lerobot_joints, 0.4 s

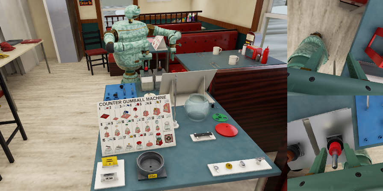R joints 91 32 -86 104 -132 111 65, 473 -114 195, 1 1 -100, -48 -88 -1, 40. L joints 74 60 -70 122 118 -117 -20, 413 265 179, 0 0 -100, 87 -49 0, 56. Torso joints 301. Base. Camera 1827 -1095 778, -73 51 -46, 59 81 -4
{"right_j1.pos": 91.5, "right_j2.pos": 31.6, "right_j3.pos": -86.0, "right_j4.pos": 103.7, "right_j5.pos": -132.4, "right_j6.pos": 111.2, "right_j7.pos": 64.5, "right_grip.pos": 36, "left_j1.pos": 74.4, "left_j2.pos": 59.8, "left_j3.pos": -70.0, "left_j4.pos": 122.2, "left_j5.pos": 118.4, "left_j6.pos": -117.4, "left_j7.pos": -20.1, "left_grip.pos": 51, "t1.pos": 300.6, "forward.pos": 0.0, "left.pos": 0.0, "turn_left.pos": 0.0}

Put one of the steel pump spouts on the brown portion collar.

{"right_j1.pos": 95.0, "right_j2.pos": 31.6, "right_j3.pos": -85.0, "right_j4.pos": 104.0, "right_j5.pos": -130.3, "right_j6.pos": 114.1, "right_j7.pos": 63.4, "right_grip.pos": 36, "left_j1.pos": 74.4, "left_j2.pos": 59.8, "left_j3.pos": -70.0, "left_j4.pos": 122.2, "left_j5.pos": 118.4, "left_j6.pos": -117.3, "left_j7.pos": -20.1, "left_grip.pos": 51, "t1.pos": 300.7, "forward.pos": 0.0, "left.pos": 0.0, "turn_left.pos": 0.0}
